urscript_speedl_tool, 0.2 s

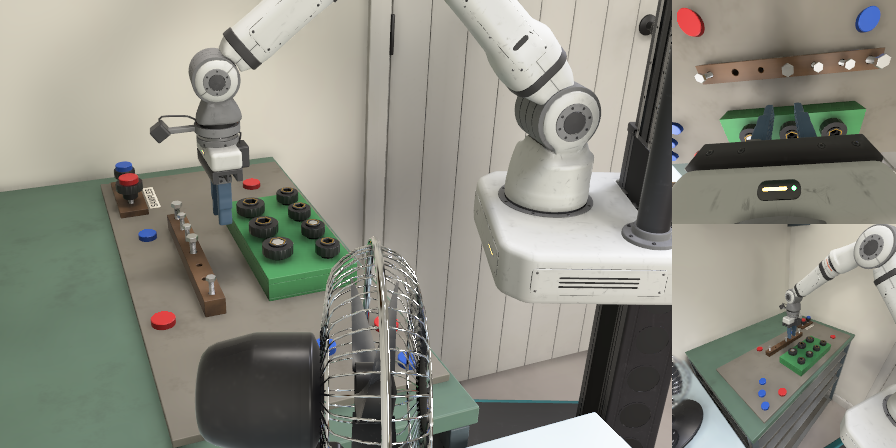R -178 549 1137, 0 100 -1, -36 0 93, 29. Camera 658, 0 45 89, 100 -1 0

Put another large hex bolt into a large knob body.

speedl(in_tool([0.145, 0.024, 0.031, 0.00, 0.00, 0.00]), a=5)
rq_move(188)
